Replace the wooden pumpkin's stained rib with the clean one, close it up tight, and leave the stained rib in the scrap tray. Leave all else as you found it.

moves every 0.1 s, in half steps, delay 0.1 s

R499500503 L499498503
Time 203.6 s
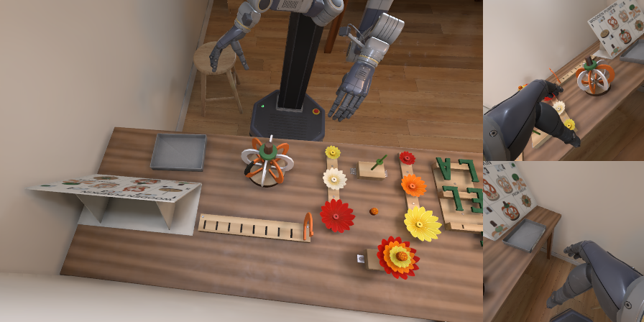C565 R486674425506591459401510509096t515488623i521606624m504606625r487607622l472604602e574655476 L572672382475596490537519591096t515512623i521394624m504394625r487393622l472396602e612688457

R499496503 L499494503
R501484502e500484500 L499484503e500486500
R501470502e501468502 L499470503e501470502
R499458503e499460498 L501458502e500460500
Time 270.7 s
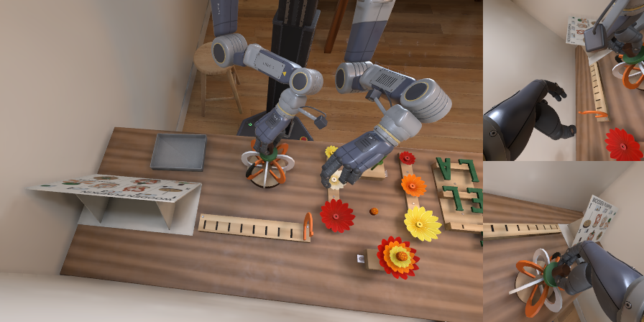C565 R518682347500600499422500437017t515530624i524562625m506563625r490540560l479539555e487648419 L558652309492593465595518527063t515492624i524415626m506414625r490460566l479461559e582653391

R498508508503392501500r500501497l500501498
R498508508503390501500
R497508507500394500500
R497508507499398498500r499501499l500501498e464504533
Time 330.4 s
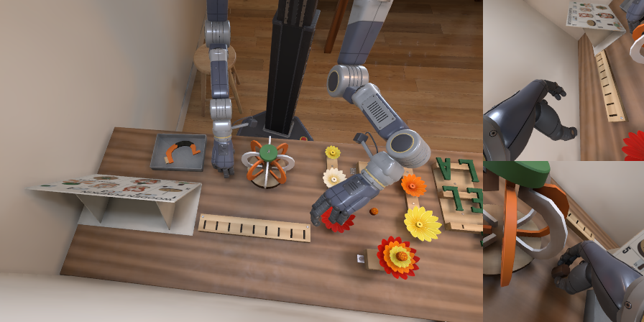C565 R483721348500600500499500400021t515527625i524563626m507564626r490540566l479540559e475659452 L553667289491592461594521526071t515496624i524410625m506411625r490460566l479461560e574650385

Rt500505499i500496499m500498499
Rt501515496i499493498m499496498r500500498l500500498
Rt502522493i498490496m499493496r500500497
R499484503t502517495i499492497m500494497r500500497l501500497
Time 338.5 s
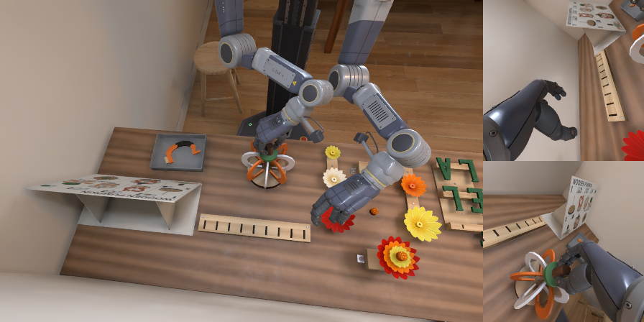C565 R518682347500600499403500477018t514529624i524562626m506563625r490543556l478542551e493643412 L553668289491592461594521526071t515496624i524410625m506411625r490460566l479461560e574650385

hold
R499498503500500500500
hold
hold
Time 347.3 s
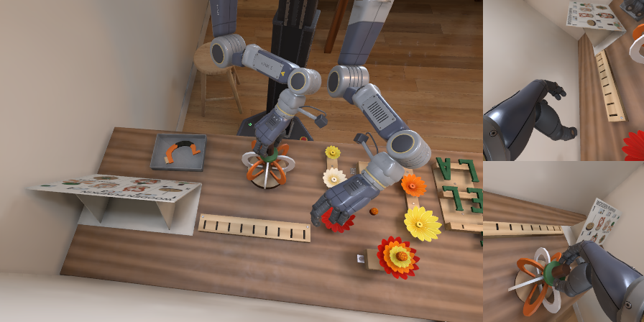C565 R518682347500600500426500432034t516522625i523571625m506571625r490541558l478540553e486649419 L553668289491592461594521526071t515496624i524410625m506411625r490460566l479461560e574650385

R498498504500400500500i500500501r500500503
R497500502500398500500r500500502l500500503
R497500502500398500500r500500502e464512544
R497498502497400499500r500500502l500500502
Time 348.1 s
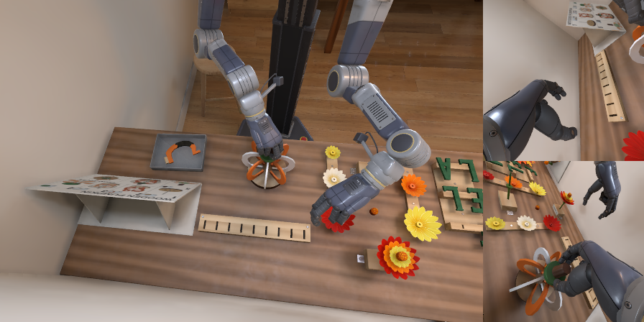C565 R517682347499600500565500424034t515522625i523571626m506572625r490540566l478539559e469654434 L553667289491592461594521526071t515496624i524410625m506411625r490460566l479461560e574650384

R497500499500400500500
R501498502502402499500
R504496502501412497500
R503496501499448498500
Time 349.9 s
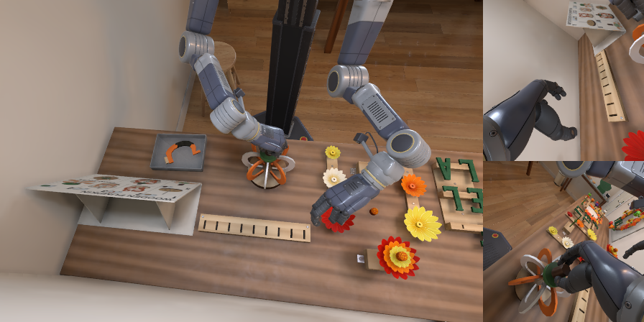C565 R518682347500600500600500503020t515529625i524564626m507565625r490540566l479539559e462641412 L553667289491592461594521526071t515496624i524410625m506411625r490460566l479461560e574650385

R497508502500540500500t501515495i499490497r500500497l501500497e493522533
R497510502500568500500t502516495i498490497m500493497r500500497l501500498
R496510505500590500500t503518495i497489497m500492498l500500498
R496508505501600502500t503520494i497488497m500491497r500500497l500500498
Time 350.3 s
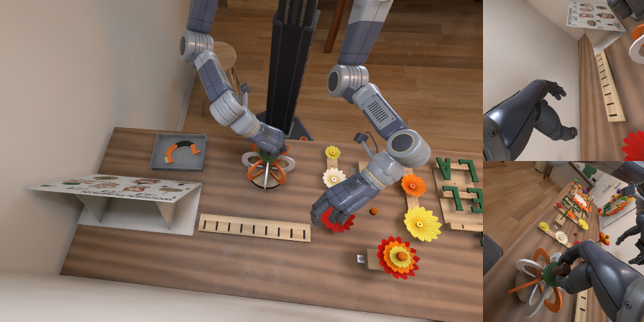C565 R517682347500600500594500467018t514531624i525563625m506564624r490540561l479539555e463649424 L553667290491592461594521526071t515496624i524410625m506411625r490460566l479461560e574650385

R498510504501604502500l500500498
R498510504501604502500i497487496m500490496r500501497l500501498
R498510504501604502500t504520493l500501498
R498510504501604502500
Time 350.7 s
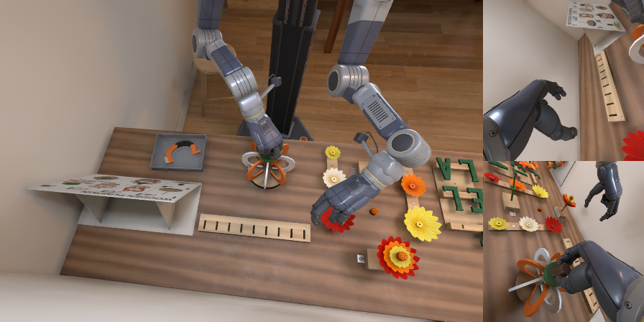C565 R518682347501600500544499410017t514531624i524563626m506564625r490541558l479540553e471655436 L553667290491592461594521526071t515496624i524410625m506411625r490460566l479461560e574650384

R498510504503606501500r500501499l500501499
R499510503503606501500
R499510503501606502500
R499510503501604502500i498488496m500492497r499501499l500501499
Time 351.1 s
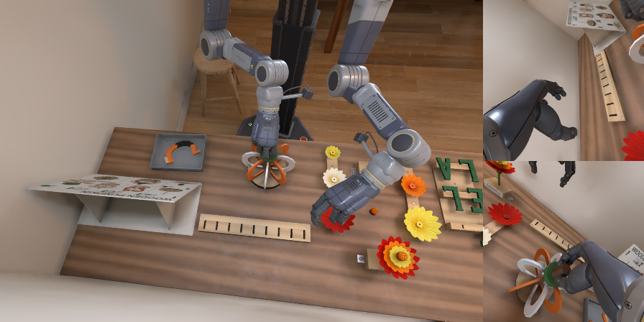C565 R518682347501600500477500403017t515531624i524562626m506564624r490542557l478541552e476655432 L553667289491592461594521526071t515496624i524410625m506411625r490460566l479461560e574650384

R499510503503604501500
R498510504503602501500
R497508502503598501500e560454438
R498508504503574501500e546462454
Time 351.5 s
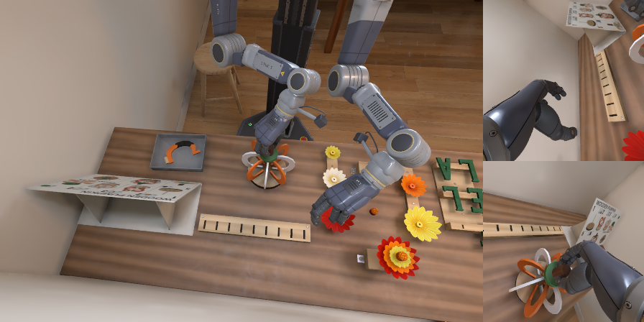C565 R518682346500600499411500455017t514530624i524562625m506563624r490542556l478542551e491645414 L553667289491592461594521526071t515496624i524410625m506411625r490460566l479461560e574650384

R498508504503536501500
hold
R496508505t506521493r500501500
hold
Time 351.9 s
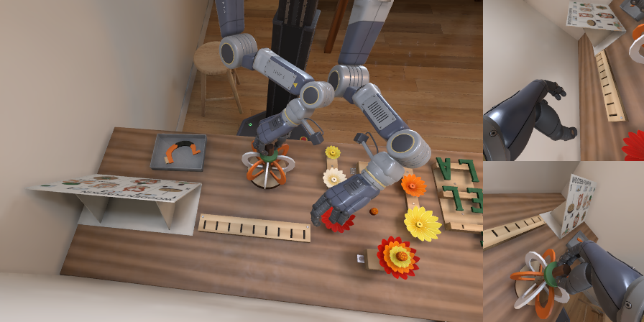C565 R518682346500600499402500478017t514530624i524562625m506564624r490542556l478542551e494643412 L553667289491592461594521526071t515496624i524410625m506411625r490460566l479461560e574650384

R498500501500500500500
hold
R498500501
hold
hold
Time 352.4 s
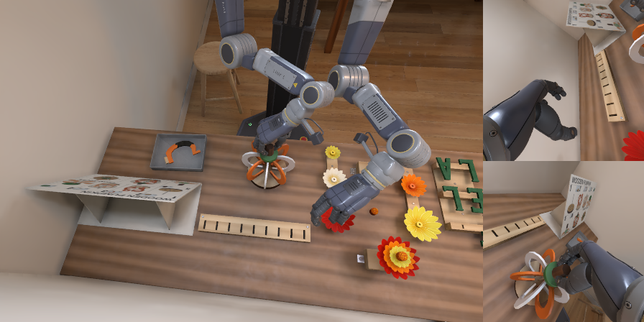C565 R518682346500600499402500478017t514530624i524562625m506563624r490543556l478542551e494643412 L553667289491592461594521526071t515496624i524410625m506411625r490460566l479461560e574650384

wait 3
R497504502t504515495i498492497m500494498
R497508502500498500500t501505499i499498499m500498499
R497506502502494499500t500499500i500501500m500501500
R498502504502486499500t500498500i500503500m500503500
R499500503500466500500t500497500i500504500m500504500
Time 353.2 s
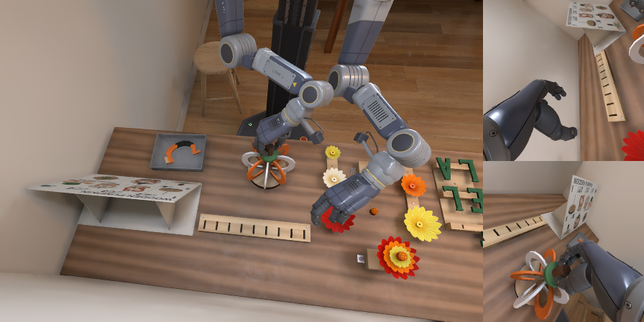C565 R518682346500600500403500475020t514528624i524563625m506564624r490543556l478542551e494643412 L553667290491592461594521526071t515496624i524410625m506411625r490460566l479461560e574650384

R500496504500444500500t500497500i500505500m500505500
R500496507500422500500t500494500i500507500m500506501r500500503l500499501
R500498507500406500500t501496500r500498506l501498505
R499498506499402498500r500496505l500498504
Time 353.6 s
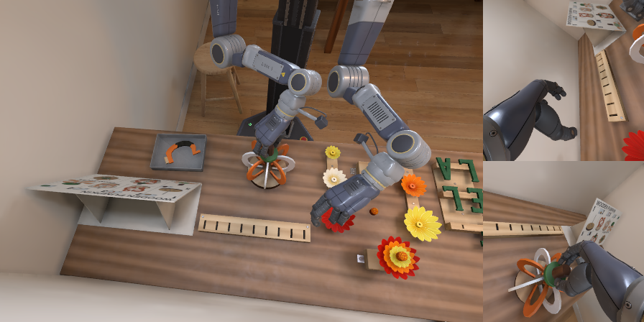C565 R518682347500600500426500432032t514523624i524570625m506570625r490543558l478541551e486649419 L553668289491592461594521526071t515496624i524410625m506411625r490460566l479461560e574650384

R498498504499400498500r500498505l501498506
R498500504500400500500r500499504
R497500502498400501500r500501503l501500504e463512543
R497498502497400499500r500500502l500500502
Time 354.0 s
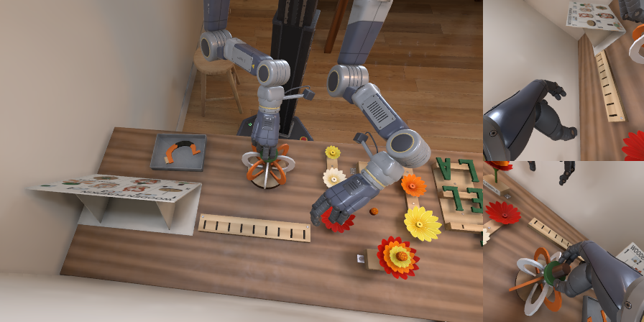C565 R518682347500600501493501400035t515522624i524572625m506572625r490540564l479539558e476655433 L553667289491592461594521526071t515496624i524410625m506411625r490460566l479461560e574650384

R497498502499398498500
R497500502500398500500
R497500499500400500500
R497500499500400500500
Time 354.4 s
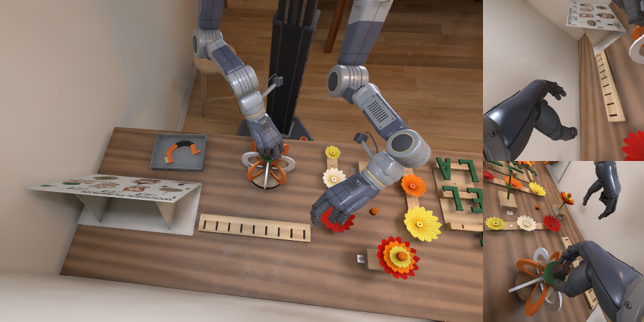C565 R517682347500600500571500430035t515522624i524572625m506572625r490540566l478539559e466653431 L553667289491592461594521526071t515496624i524410625m506411625r490460566l479461560e574650384

R497500499500398500500
R500498500502402499500
R504496500502412499500
R504496502500446500500
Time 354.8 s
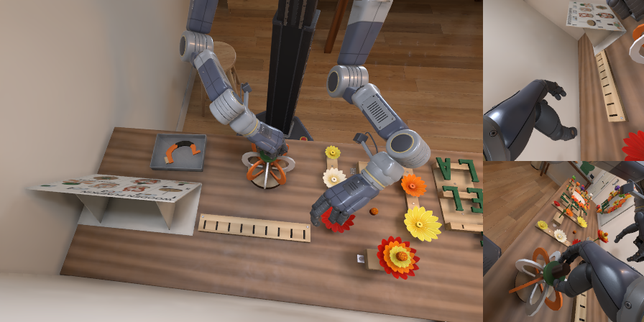C565 R517682346500600500599500487035t515522624i524572625m506572625r490540566l478539559e461645418 L553667289491592461594520526071t515496624i524410625m506411625r490460566l479461560e574650384

hold
R498498504500498500500
hold
R499500503t500504500i500496500m501496500
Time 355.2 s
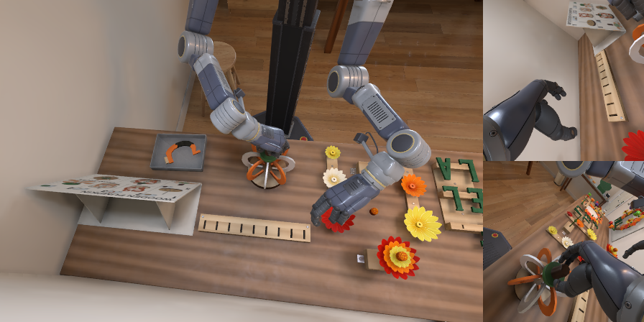C565 R517682346500600500600500503035t515522624i524572625m506572625r490540566l478539559e462640412 L553667289491592461594521526071t515496624i524410625m506411625r490460566l479461560e574650385

Rt500505500
Ri499495500m500495500
Rt500504500i499495500m500495500
R499498503t500504500i500495500m500495500
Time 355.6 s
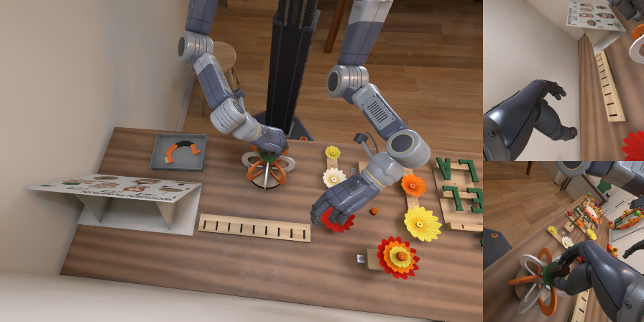C565 R518682346500600500600500503025t515526624i524567625m506567625r490540566l478539559e462641412 L553668289491592461594521526071t515496624i524410625m506411625r490460566l479461560e574650385

Rt500504500i500495500m500495500
Rt500499500i500501500m500495500
Rt500503499i500498499m500499499
Rt501512497i499494498m500496498r500500498l501500498
Rt501517496i499491498m499494497r500500497
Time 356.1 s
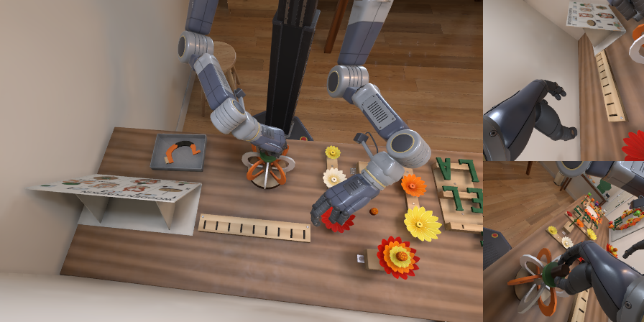C565 R518682346500600500600500503020t515528624i524565625m507563625r490540566l478539559e462640412 L553667289491592461594521526071t515496624i524410625m506411625r490460566l479461560e574650385

R498500504500504500500t501515496r500500497l501501497
R498504504500526500500i499491498m500493498r500500497
R499510506500554500500r500500497l501501498
R497512507500580500500t502515495i498491497m500493497r500500497l500500498
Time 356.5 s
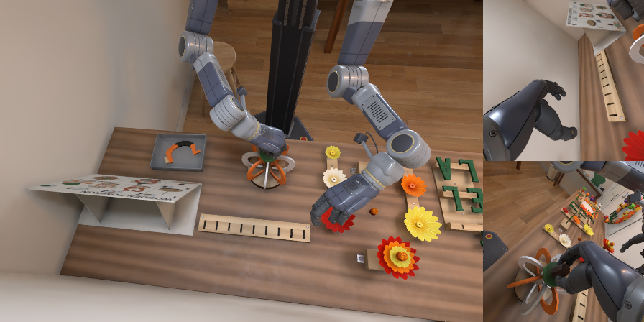C565 R518682346500600500598500482018t514530624i524563625m506562625r490540561l479540556e462644417 L553667289491592461594521526071t515496624i524410625m506411625r490460566l479461560e574650385

R495510508501596502500t503518495i498490497m499492497r500500497l500500498
R497510507501602502500t504520494m499491496l500500498
R499510506503604501500t505520494i498488497m500490496r500501497l500501498
R500510507503604501500i498488496l500501498
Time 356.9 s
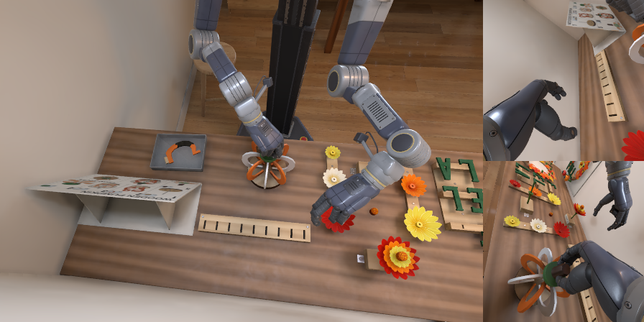C565 R517682347500600500568500426017t513531624i524563625m506562625r490540559l479540553e465652430 L553667289491592461594521526071t515496624i524410625m506411625r490460566l479461560e574650384

R502510506501604502500
R502510506501604502500
R502510506501604502500t505520493r500501499l500501499e527494471
R503510505501604502500e529484448
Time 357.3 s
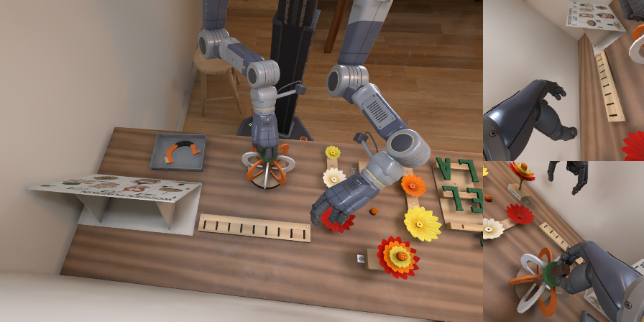C565 R517682347500600500496500400017t514531624i525563625m507562625r490541557l478541552e474656435 L553667289491592461594521526071t515496624i524410625m506411625r490460566l479461560e574650384

R502510503503604501500e540476433
R502510503503604501500r499502499e553470428
R504510502501604502500e563462431
R501510502501600502500e565458439
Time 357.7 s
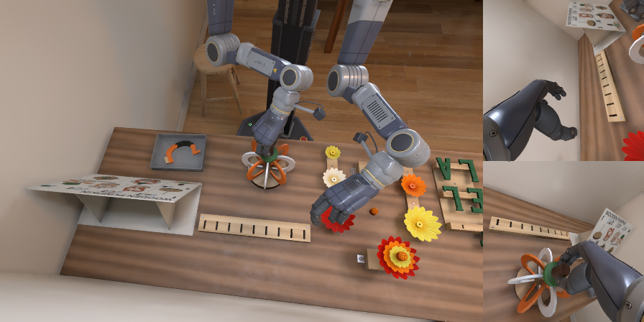C565 R518682347500600499420500440017t513530624i524562625m506562625r490543556l478542551e486649419 L553667290491592461594520526071t515496624i524410625m506411625r490460566l479461560e574650384

R500508500502588499500t507521493i497490497
R498508501502554499500
R498508501500520500500
hold
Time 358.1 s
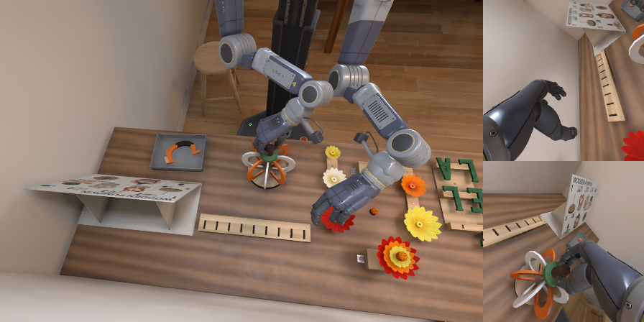C565 R518682347500600499402500478017t514530624i523563625m506562625r490543556l478542551e494643412 L553667289491592461594521526071t515496624i524410625m506411625r490460566l479461560e574650384

hold
R498500501
hold
hold
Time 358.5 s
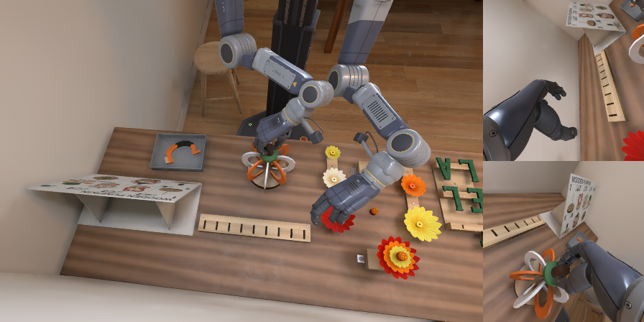C565 R518682347500600499402500478017t515530624i523563625m506561625r490543556l478542551e494643412 L553668289491592461594521526071t515496624i524410625m506411625r490460566l479461560e574650384

hold
hold
R498498504
hold
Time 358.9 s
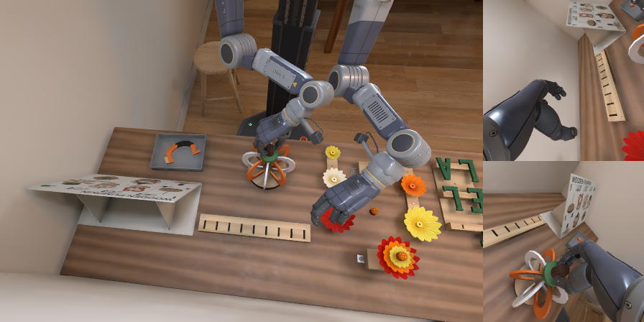C565 R518682347500600499402500478017t517530624i523563625m506561625r490543556l478542551e494643412 L553667289491592461594521526071t515496624i524410625m506411625r490460566l479461560e574650384

hold
hold
R498504501t502516495i499491497m499494497
R497508499500498500500t500506499i500497499m500498499
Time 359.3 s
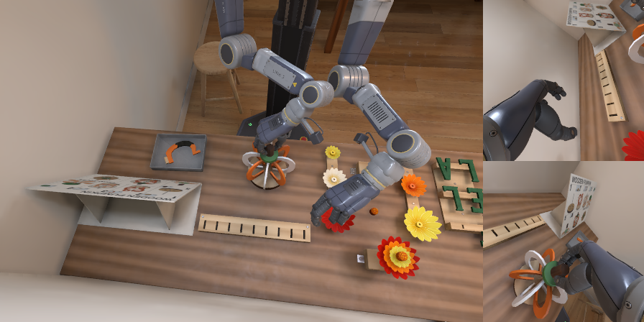C565 R518682347500600500402500478017t517530624i523563625m506561625r490543556l478542551e494643412 L553667289491592461594521526071t515496624i524410625m506411625r490460566l479461560e574650385

R497506499500494500500t500499500i500501500m500501500
R498504501502486499500t500498500i500502500m501503500
R498500501502466499500t500497499i500504500m500504500
R501496502500444500500t500497500i500504500m500505500
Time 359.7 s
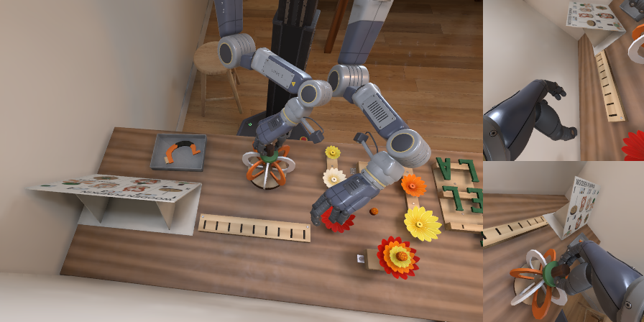C565 R518683346500600500406500465023t517526624i524566625m506563624r490543556l478542551e491645414 L553668289491592461594521526071t515496624i524410625m506411625r490460566l479461560e574650384

R502494506498422501500t500494500i500506500m500509501r500498504l501498503
R500496507500406500500t499496500m500507501r500499504l500499503
R498498508499400498500t499498500r500498507l501498505
R497500507499400498500r500500504l500499503
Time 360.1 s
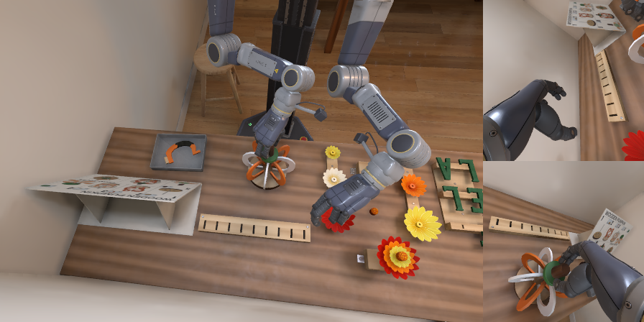C565 R518682347500600501441501420035t516522624i524572625m506571625r490542559l478541554e483651422 L553667289491592461594521526071t515496624i524410625m506411625r490460566l479461560e574650385

R497500502500400500500r500500504e458518556
R497498499500400500500r500500502l500500502
R498498501497400499500r500500502
R498500501497400499500r500500502l501500502
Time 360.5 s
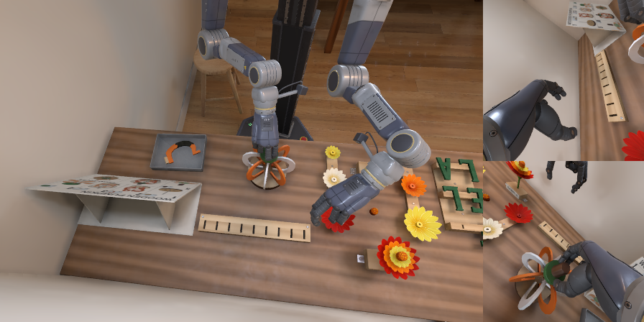C565 R518682347500600501513501401035t516522624i524572625m506572625r490541564l478539557e473655434 L553667289491592461594521526071t515496624i524410625m506411625r490460566l479461560e574650385

R497500502500400500500
R496498500500398500500r500499501l501500501
R497500499500398500500l500500501
R497500499502400499500
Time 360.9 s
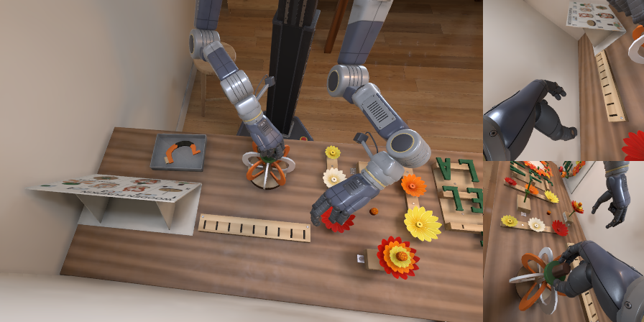C565 R517682347499600499584500445035t516522624i524572625m506572625r490540566l479539559e464650427 L553667289491592461594521526071t515496624i524410625m506411625r490460566l479461560e574650385

R501498502502402499500
R506496501502412499500
R504496502499446498500
hold
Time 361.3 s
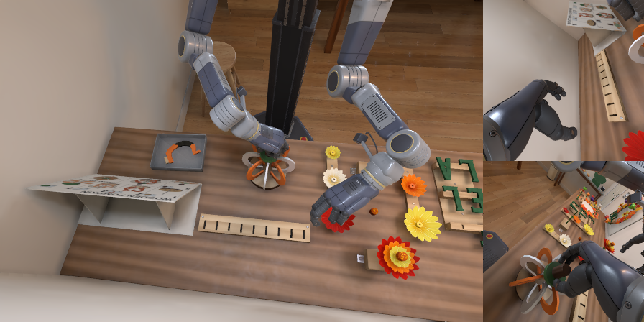C565 R518682346500600500600500500035t516522624i524572625m506572625r490540566l478539559e462642414 L553668289491592461594520526071t515496624i524410625m506411625r490460566l479461560e574650385

R498498504500498500500
hold
Rt499503500i500496500m500496500
Rt499504500i500495500m500495500
